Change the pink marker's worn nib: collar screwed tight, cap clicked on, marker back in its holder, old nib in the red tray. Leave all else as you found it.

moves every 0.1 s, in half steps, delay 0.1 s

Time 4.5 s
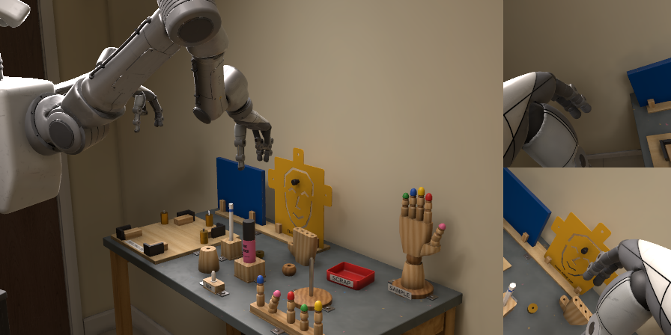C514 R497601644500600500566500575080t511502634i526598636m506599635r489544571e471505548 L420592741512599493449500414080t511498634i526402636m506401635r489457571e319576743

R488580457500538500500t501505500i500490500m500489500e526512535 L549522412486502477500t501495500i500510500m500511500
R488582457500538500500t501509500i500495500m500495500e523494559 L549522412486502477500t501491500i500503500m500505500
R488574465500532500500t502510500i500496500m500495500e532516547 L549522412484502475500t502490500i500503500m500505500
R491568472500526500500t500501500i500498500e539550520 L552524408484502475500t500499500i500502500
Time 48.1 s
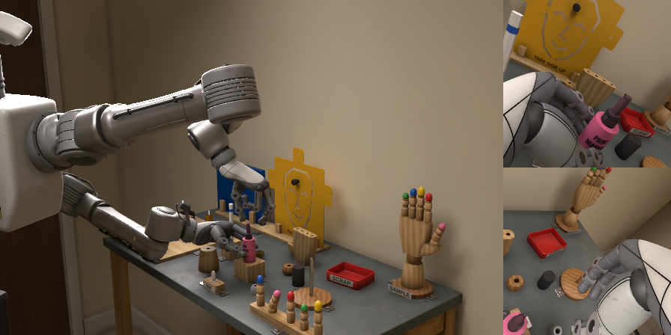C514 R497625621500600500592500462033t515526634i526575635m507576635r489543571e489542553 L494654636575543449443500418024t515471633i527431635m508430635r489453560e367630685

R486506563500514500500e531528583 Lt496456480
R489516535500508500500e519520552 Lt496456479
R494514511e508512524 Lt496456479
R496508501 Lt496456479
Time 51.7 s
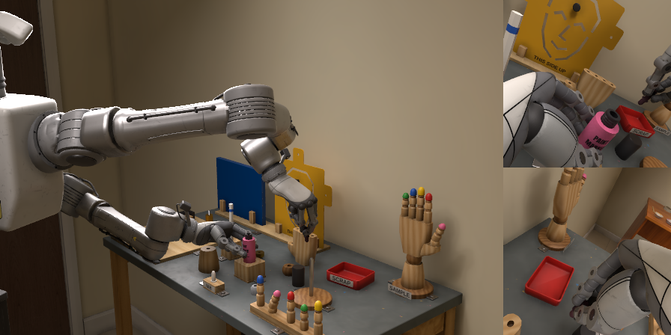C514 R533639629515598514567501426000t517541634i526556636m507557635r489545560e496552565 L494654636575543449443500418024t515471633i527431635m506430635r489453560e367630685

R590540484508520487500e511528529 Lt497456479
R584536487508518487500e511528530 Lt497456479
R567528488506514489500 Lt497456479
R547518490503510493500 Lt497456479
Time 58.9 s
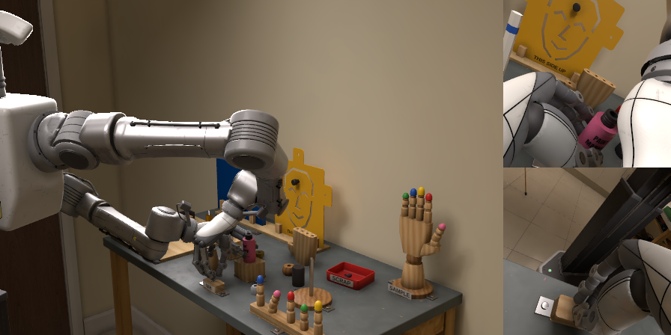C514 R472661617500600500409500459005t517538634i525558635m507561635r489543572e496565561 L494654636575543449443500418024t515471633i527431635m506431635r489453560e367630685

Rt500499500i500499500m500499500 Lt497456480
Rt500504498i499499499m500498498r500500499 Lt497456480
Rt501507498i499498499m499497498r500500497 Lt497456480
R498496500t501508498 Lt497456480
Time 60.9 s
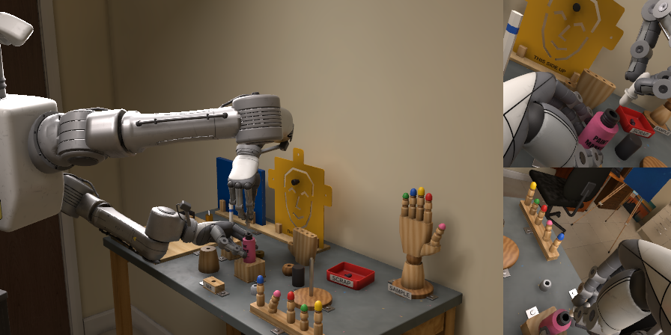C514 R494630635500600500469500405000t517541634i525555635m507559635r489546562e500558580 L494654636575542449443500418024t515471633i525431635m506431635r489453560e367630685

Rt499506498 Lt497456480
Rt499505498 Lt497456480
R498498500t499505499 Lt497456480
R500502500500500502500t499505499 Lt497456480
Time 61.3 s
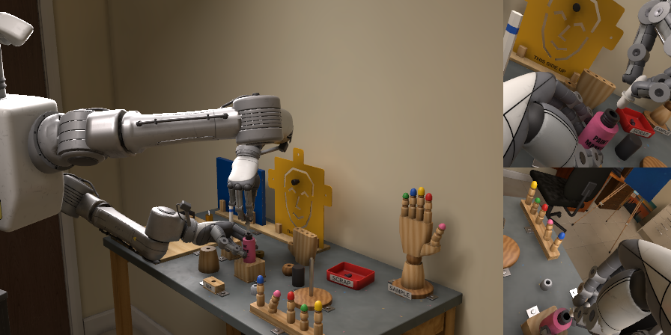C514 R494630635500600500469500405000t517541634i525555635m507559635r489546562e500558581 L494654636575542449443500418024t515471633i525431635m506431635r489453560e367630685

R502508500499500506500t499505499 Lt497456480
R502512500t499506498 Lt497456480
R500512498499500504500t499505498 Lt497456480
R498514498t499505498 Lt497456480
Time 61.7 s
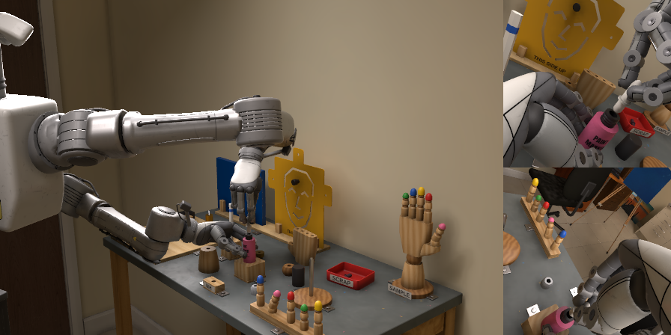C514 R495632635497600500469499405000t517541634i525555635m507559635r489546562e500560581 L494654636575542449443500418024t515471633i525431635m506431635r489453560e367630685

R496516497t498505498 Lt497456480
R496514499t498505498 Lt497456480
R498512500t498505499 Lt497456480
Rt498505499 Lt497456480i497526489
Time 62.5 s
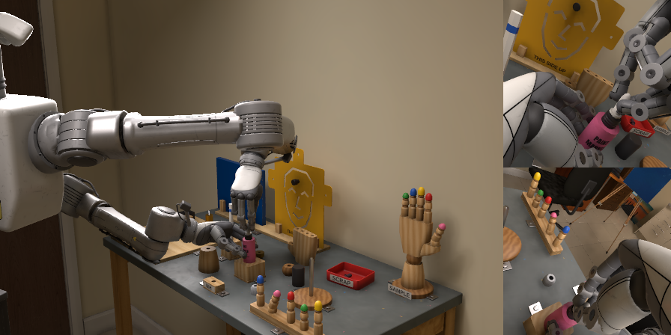C514 R495637635496600499469498405000t517541634i525555635m507559635r489546562e500562582 L494654636575543449443500418024t515471634i529432635m507431635r489453560e367630685

Rt500501500m500499500 Lt497455479
R498498500500502500500t500499500i500501500m500501500 Lt497455479
Lt497455479
Rt500499500i500502500m500501500 Lt497455479
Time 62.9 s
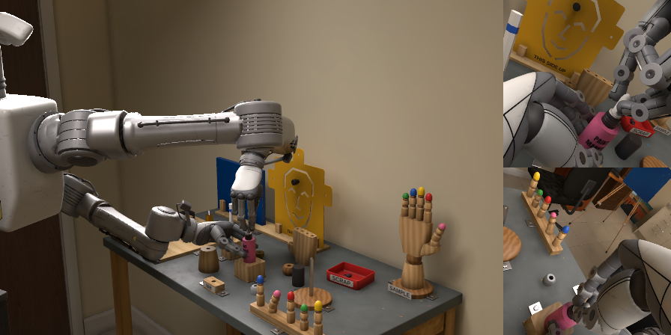C514 R495637635496600499469498405002t517539634i526556635m507560635r489546562e500562582 L494654636574543449443500418024t515471634i529432635m507431635r489453560e367630685

R496496499500502498500t500499500m500501500 Lt497455479
R496492499t499496500i500504500m500504500 Lt497455479
R496480499500502500500t499493500i501511500m500509500r500499503 Lt497455479i493526488
R499466496500496500500t498490500i500516500m500512500r500499506 Lt498455479
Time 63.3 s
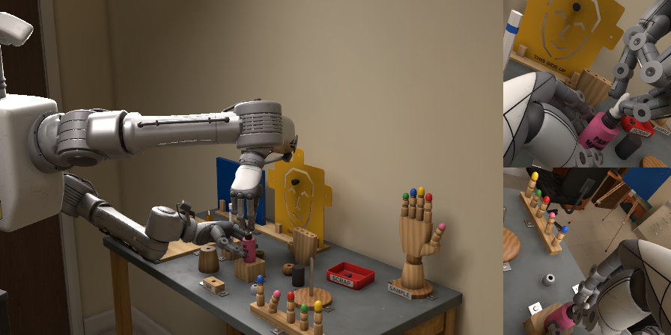C514 R495636635497600499468498405007t516537634i526558635m507562635r489546562e500562582 L494654636574543449443500418024t515471634i529432635m507431635r489453560e367630685

R500452488500478500500t498489500i500515500m500511500r500498507e497472493 Lt498455479
R501448474500458498500t498488500i499512500m500510500r500499506e493454482 Lt498455479
R505464442500438498500t498488500i500511500m500510500e486450453 Lt498455479
R510488414500424498500t498490500i500509500m500509500r500500502e479458427 Lt498455479
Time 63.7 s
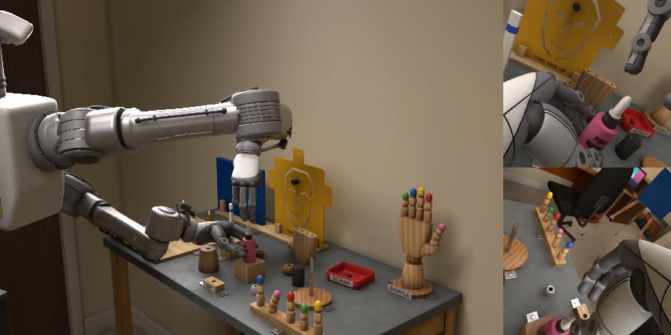C514 R496627631497600500488499401036t514524634i525576635m507576635r489544570e499555579 L494654636574543449443500418024t515471634i528432635m507431635r489453560e367630685

R511506408500418498500t499495500 Lt498455479
R511522421500416498500t500499500i500503500m500503500r500500501 Lt498455479
R507542442500416498500 Lt498455479
R503560462500416498500 Lt498455479
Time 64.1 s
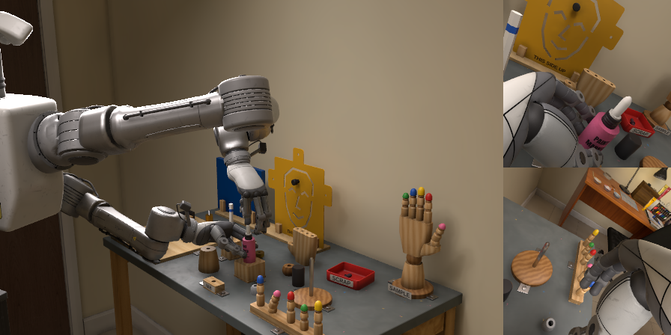C514 R499630613499600499547500412050t513517634i526584635m507584635r489544571e494547562 L494654636575543449443500418024t515471634i528432635m507431635r489453560e367630685

R500580480500416498500 Lt498455479
R499592494500418498500 Lt499455479
R496590499502426500500 Lt499455479
R496580499502436500500 Lt499455479
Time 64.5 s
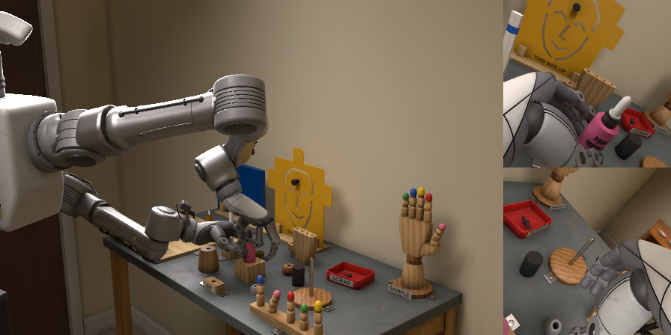C514 R499647610500600499589499454050t513518634i526584635m507584635r489544571e491546555 L494654636575543449443500418024t515471634i528432635m507431635r489453560e367630685

R496560499502460498500 Lt499455480i493527488
R498540500502482498500 Lt499455480
R498520500 Lt499455480
R498506500 Lt500454479i490526487
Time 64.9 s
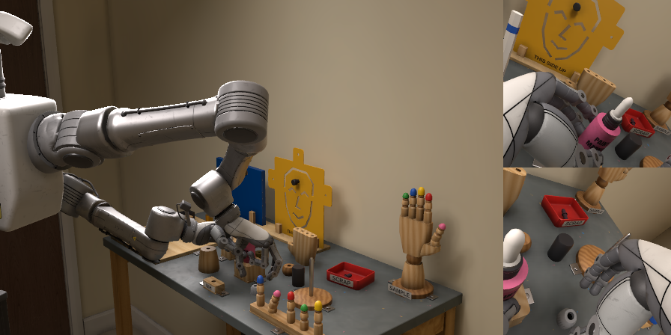C514 R499659610500600500598500478050t513518634i526584635m507584635r489544571e492550555 L494654636574543449443499418024t515473634i532433635m507432635r489453560e367630685

Lt500454479i490526487
Lt500454479
R496500499t500503500i500498500m500498500 Lt501453479i493526488
R496506501t501506500i500496500m500495500 Lt500453478i500524490m500519491
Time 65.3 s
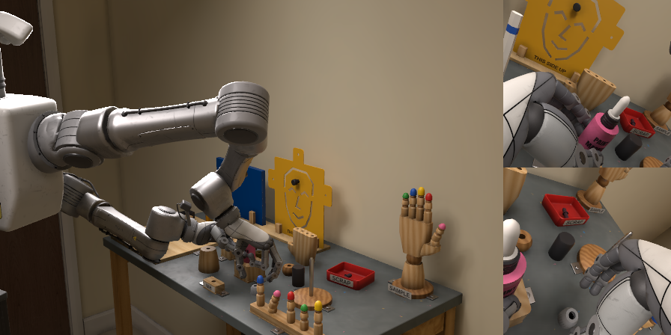C514 R499659610500600500597500477049t513518634i526584635m507584635r489544571e492550555 L494654636575542449443500418024t515472634i519432634m506432634r489453560e367630685

R494512501i500496500m500495500 Lt500453478i503523491
R496520501t501505500i500496500m500495500 Lt500453478
R496526499t501504500i500496500m500495500 Lt499453478i500524490
R496528499t501504500i500496500m500495500 Lt499454478i498525489
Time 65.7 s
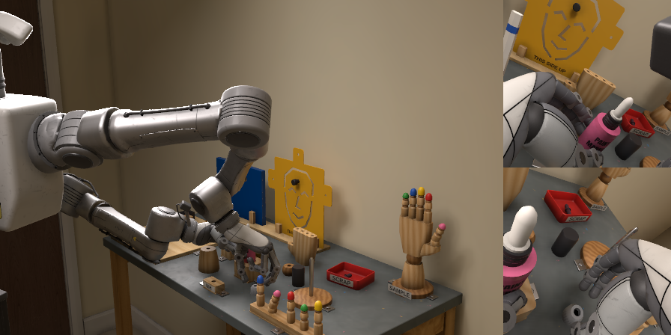C514 R499663610500600500597500477039t514524634i526579635m507578635r489544571e493553557 L494654636575542449443500418024t515472634i524432635m507431635r489453560e367630685

R496524499t501504500i500496500m500495500 Lt499453478
R496516499t501504500i500496500m500495500 Lt499453478m499518492
R496510499t501504500i500496500m500495500 Lt500453478i494525489
Rt501504500i500496500m500495500 Lt500453478
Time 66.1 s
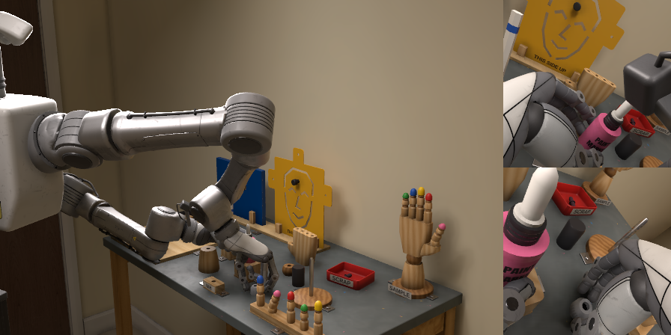C514 R499668610500600500597500477028t515529634i526574635m507572635r489544571e495556559 L494655636574543449443499418024t515472634i529433635m509432635r489453560e367630685

Rt501504500i500496500m500495500 Lt500453478i493525488
Rt501504500i500496500m500495500 Lt500454478i492525488
Rt500499500i500496500m500500499 Lt501454479i490525488m497517492
Ri500496500m500500499 Lt502453478i488526487
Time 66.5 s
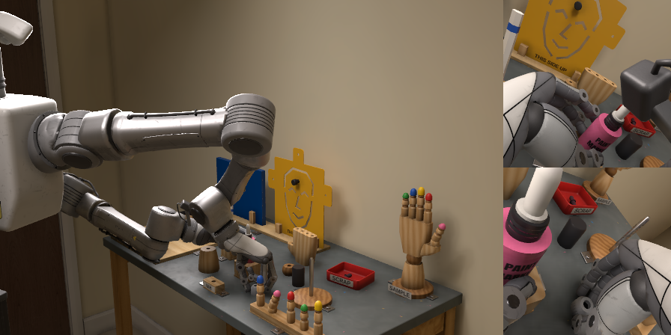C514 R498668610500600500597500477021t515531634i526569635m507568636r489544571e495557559 L494655636574543448444499417024t515473634i533434634m509432635r489453560e367630685

Ri500496500 Lt502453478
R498494500i500496500 Lt502453478i490526487m498518492
R498482502500498500500t501507499i499499500m500498500 Lt502453478i498524490
R497464506500492500500t501514497i499497499m500495499r500500497 Lt501453478i501523491
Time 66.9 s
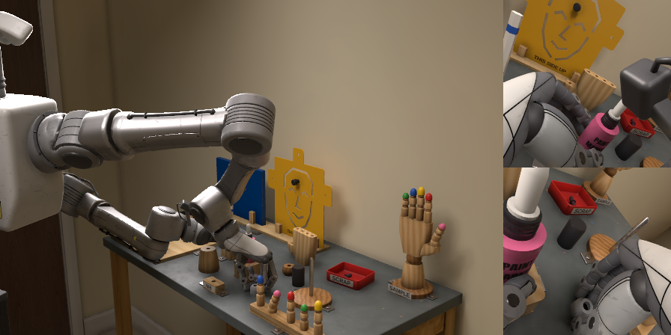C514 R499668610500600500597500478022t515529634i526566636m507568635r489544571e495557559 L494654636575543449443500418024t515473634i521432634m508432635r489453560e367630685

R493440517500478500500t501512497m500496498 Lt501453478
R491422529500464500500t501510497i499495498m500495498r500500497 Lt501453478i499524490
R491408539500454500500t501511497i499493497m500494497r500500497 Lt501453478i496525489
R488400543502448500500t501513496i499492497m499493497r500500497 Lt502453478
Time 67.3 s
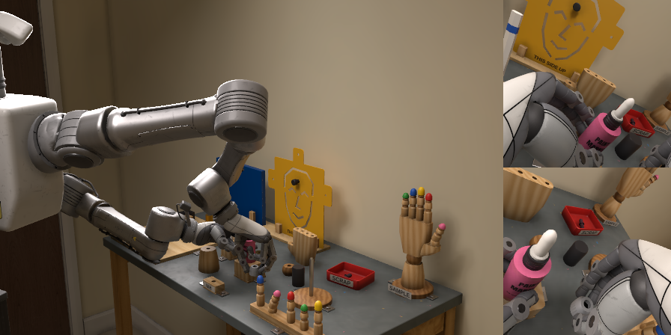C514 R498655615500600500600500496019t516532634i525567635m507568635r489544568e491549554 L494654636575542449443500418024t515472634i526432635m509431635r489453560e367630685

R488398544502446500500t501516496m499493497r500500497 Lt502453478
R488396544500446500500t501518495i499491498m499492497r500501497 Lt502453478
R490396545500446500500t501520494i498490497m500491497r500501497 Lt502453478
R489398547502444500500t501519494r500501497e456470453 Lt502453478
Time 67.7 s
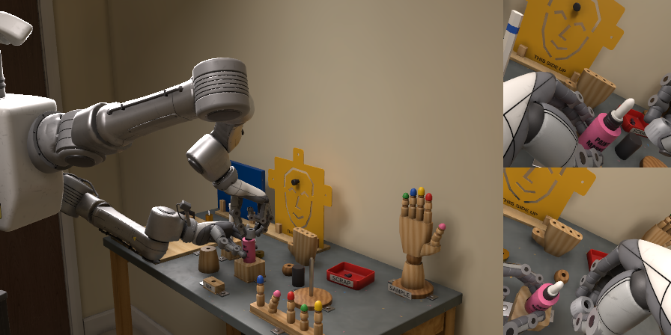C514 R496633624501600499594500535017t516533634i526567635m506567635r489544564e483537544 L494654636575542449443500418024t515472634i526432635m509431635r489453560e367630685

R490410545502440502500t501520493i498489496m500490496r500501497 Lt502453478
R490436541502438502500t501520494 Lt502453478
R495496528502440500500t501520494r500501498 Lt502453478
R498550512502450500500t501520494r500501499 Lt503453478
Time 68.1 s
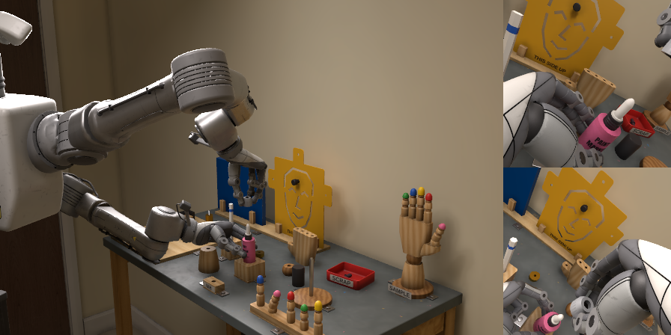C514 R494618633501600499570500571017t516533634i526566635m507567635r489545561e475532536 L494654636575543449443500418024t515472634i526432635m509431635r489453560e367630685

R498562502502468502500t501520493 Lt503453478
R498546500502484502500t501520493 Lt503453478
R496522499t501520493 Lt503453478
Rt500517495i498491497m500492497 Lt503453478
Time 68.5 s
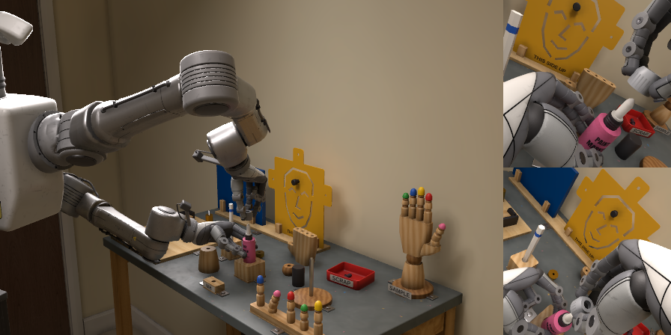C514 R494629634500600500554500584017t516533634i526566635m507567635r489546560e477533538 L494654636574543449443500418024t515472634i526432635m509431635r489453560e367630685

Rt500514496i499493498m500493497 Lt503453478
Rt500514496 Lt503453478
R498500498500500498500t500514496 Lt503453478
R499504496503500494500t500514496 Lt504453478
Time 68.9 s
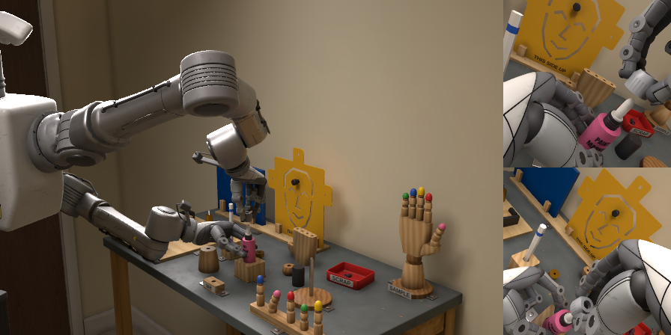C514 R494629634500600500554500584018t516533634i526566635m507567635r489546560e478534539 L494654636575543449443500418024t515472634i526432635m509431635r489453560e367630685

R497510493505500493500t500514496 Lt504453478
R497516493505500493500t500514496 Lt504453478
R499520496505500493500t500514496 Lt504453477
R498528498503500494500t500514496 Lt504453477
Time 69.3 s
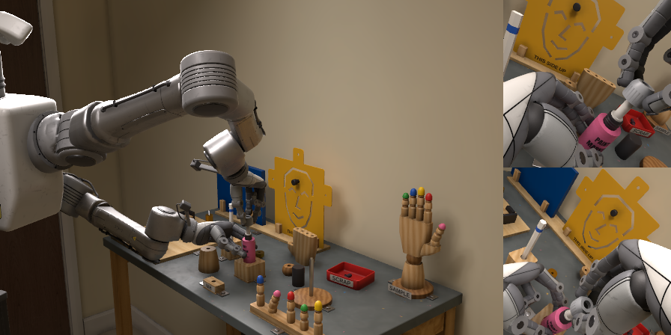C514 R494632633504600503554495584018t516533634i526566635m507567635r489546560e477534538 L494654636575543449443500418024t515472634i526432635m509431635r489453560e367630685

R498532500t500514496 Lt504453477
R498526502t500514496 Lt504453478
R496516501500502500500t500514496 Lt504453478
R496508499500512500500t500514496 Lt504453478
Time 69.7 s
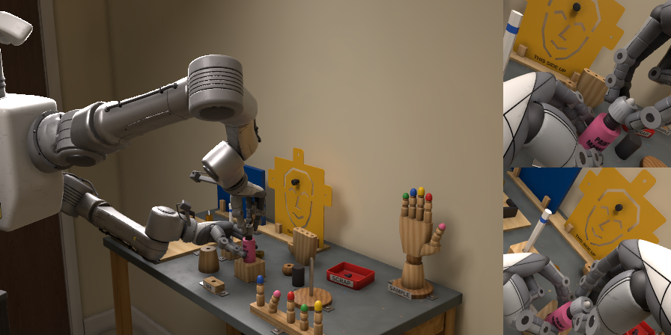C514 R494638634506600504554493584018t516533634i526566635m507567635r489546560e480536541 L494654636574543449443500418024t515472634i526432635m509431635r489453560e367630685

R498504500500522500500t500514496 Lt504453477m497519491
R498502500500532500500t500514496 Lt505453477
R498502500500542500500t499514496 Lt505453477
R496500499500556500500t500515496i498492498 Lt505453478
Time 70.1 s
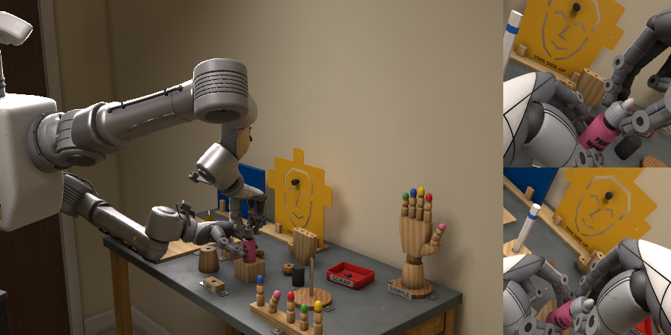C514 R495640633506600504569493572018t516533634i526566635m507567635r489546560e482538543 L494654636575543449443500418024t515472634i526432635m508431635r489453560e367630685

R496500501500572502500t500515496 Lt505453478
R498500502499590504500t500517495i498491497m499492497 Lt505453478
R498500500499604504500t500519494i498490497m499491497 Lt505453478
R498500500500608502500t500521493i498490496m500490496e548552605 Lt505453478
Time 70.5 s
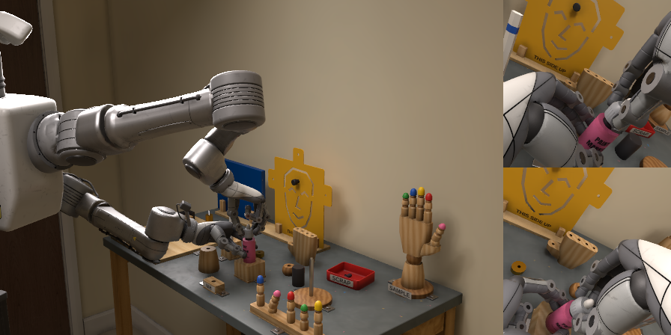C514 R494640633504600502597495524017t516532634i526566635m507567635r489546560e490544554 L494654636575543449443500418024t515472634i526432635m508431635r489453560e367630685

R498500500500608502500t500521493m500491496 Lt505453477i496524489
R496500499499608504500t500521493 Lt505453478
R496500499499608504500t500521493 Lt505453477
R498500500499608504500t500520493e515530562 Lt505453477
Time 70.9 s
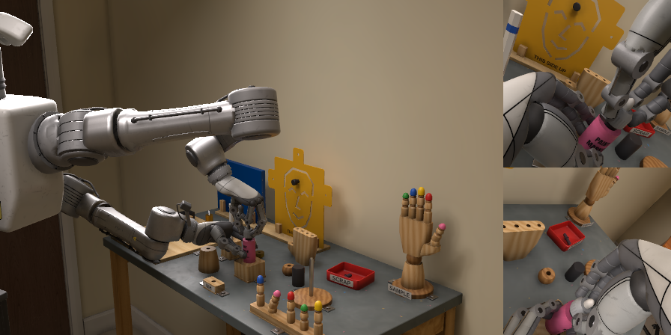C514 R494640633502600500586498448017t516533634i526566635m507566635r489546560e498554573 L494655636574543449443500418024t515472634i528433635m508431635r489453560e367630685

R498500500499608506500t500520493 Lt506453477i494524489
R498500498501608506500t500520494 Lt506453477
R498502498501608504500t500520494 Lt506453478
R498500498501608504500t500520494 Lt506453477
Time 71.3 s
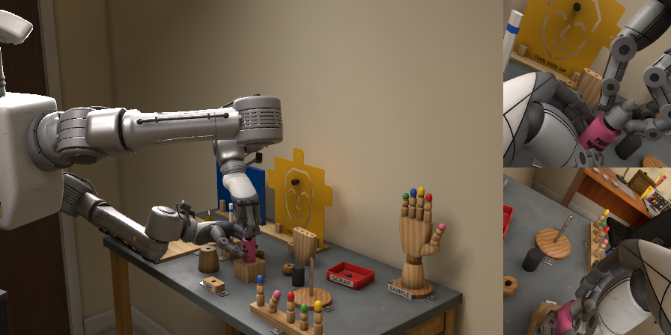C514 R494640633499600500515500401017t516532634i526566635m507566635r489546560e500560582 L494654636575543449443500418024t515472634i528433635m508431635r489453560e367630684

R498500500501608504500t500521494 Lt506452477
R498500498503608505500t500521494 Lt506453477
R498500498503608505500t500521494 Lt506453478
R498500498503608505500t500521493e492494454 Lt506453478
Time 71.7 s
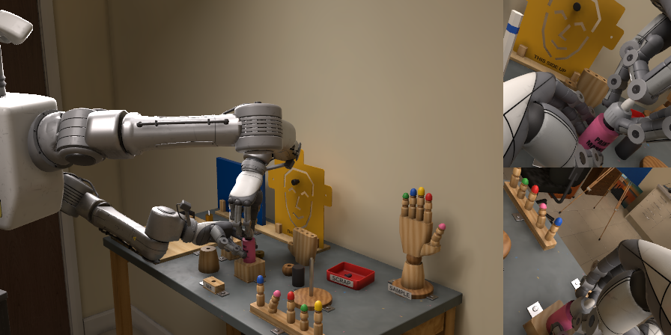C514 R494640633497600503441500419017t516533634i526566635m507566635r489546560e500563577 L494654636574543449443500418024t515472634i528433635m508431635r489453560e367630685

R498500498503608505500t499521493 Lt507453477
R498500498503608505500t499521493 Lt507453477
R498500498505610505500t499521493 Lt507453477
R498500498506608503500t499520493 Lt507453478
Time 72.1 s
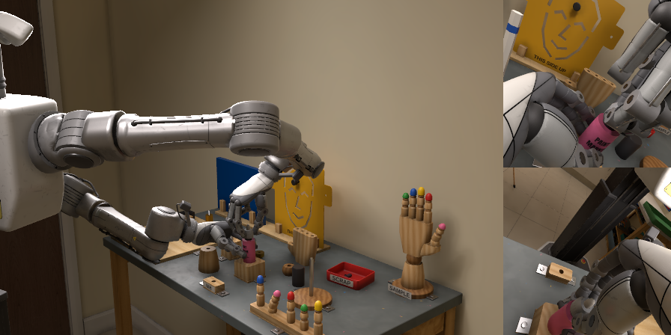C514 R494640633498600505403499475017t516533634i526566635m507566635r489546560e498561568 L494655636574543449443500418024t515472634i528433635m508431635r489453560e367630685

R498500500506608503500t499520493 Lt507453478
R498500500504608503500t499521493 Lt507453477
R498498500504610503500t499521493 Lt507453477
R498498498506610503500t499521494 Lt507453477
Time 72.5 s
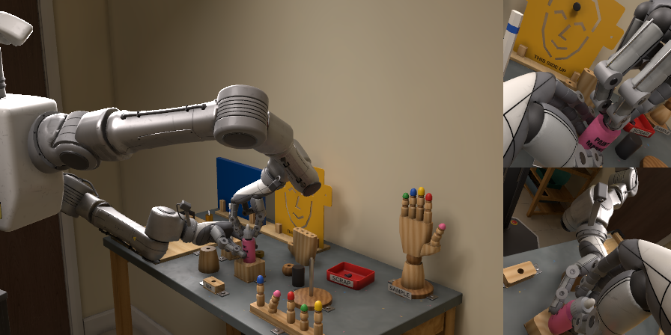C514 R494640634500600507414497550017t516533634i526566635m507566634r489546560e491552553 L494655636574543449443500418024t515472634i528433635m508431635r489453560e367630685

R498498500506606503500t499521494 Lt508453477
R500500500504596501500t499521493 Lt508453477
R500498500504584501500t499521493 Lt508453477
R500498498502572498500t499521493 Lt508453477i494525489
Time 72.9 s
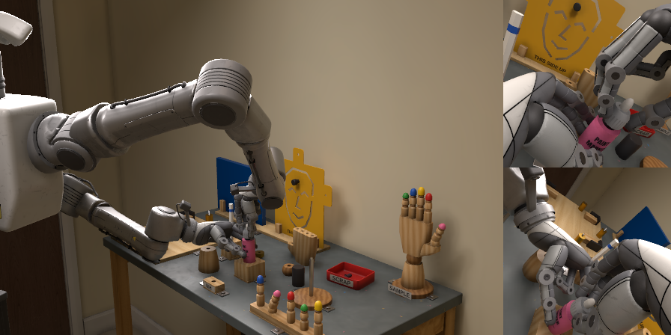C514 R494640634503600508469494595017t516532634i526566635m507566635r489546560e483539544 L494654636574542449443500418024t515472634i528432635m508431635r489453560e367630685

R501500496500554498500t499521493 Lt508453478
R499500496498536498500t499521493 Lt508452477
R498498498500530500500t499520494 Lt508452477i497524490
R498498498500526500500t498520494 Lt508452477
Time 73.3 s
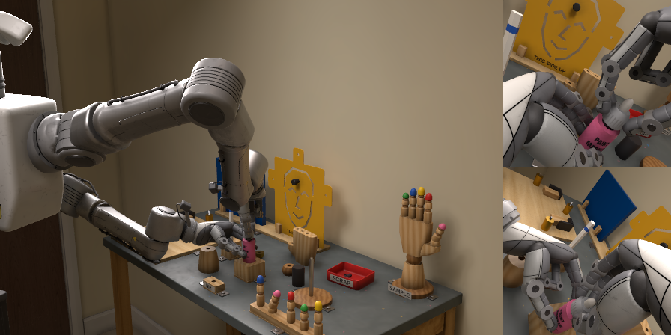C514 R494641634505600506504493600017t516533634i526566635m507567635r489546560e479538538 L494654636575542449443500418024t515472634i525432635m508431635r489453560e367630685

R498498498500516498500t498520494 Lt508452477
Rt498520494 Lt508452477i495525489
Rt498520493 Lt508452477
Rt498520493 Lt508452477
